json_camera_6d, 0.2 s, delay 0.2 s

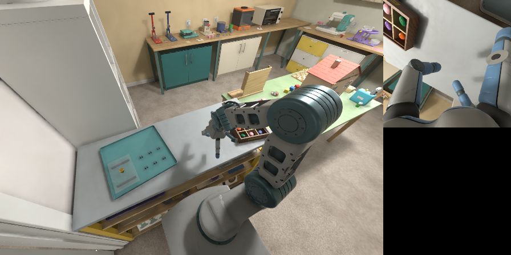R 129 38 805, 3 29 96, -100 7 1, 45, tips 0 -32 158, 124 0 138, 0 32 158, -124 0 138. Base. Head -25 49. Camera 1564, 0 -66 -75
{"arm": {"position": [0.129, 0.038, 0.805], "rotation": [0.065, 0.953, -0.295, -0.997, 0.072, 0.014], "gripper": 0.045, "thumb": [0.000, -0.032, 0.158], "index": [0.124, 0.000, 0.138], "middle": [0.000, 0.032, 0.158], "ring": [-0.124, 0.000, 0.138]}, "base": [0.000, 0.000, 0.000], "head": [-0.439, 0.849]}

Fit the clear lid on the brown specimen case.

{"arm": {"position": [0.032, 0.062, 0.783], "rotation": [0.153, 0.940, -0.305, -0.986, 0.125, -0.109], "gripper": 0.045, "thumb": [0.000, -0.032, 0.158], "index": [0.125, 0.000, 0.137], "middle": [0.000, 0.032, 0.157], "ring": [-0.124, 0.000, 0.138]}, "base": [0.000, 0.000, 0.000], "head": [-0.439, 0.849]}
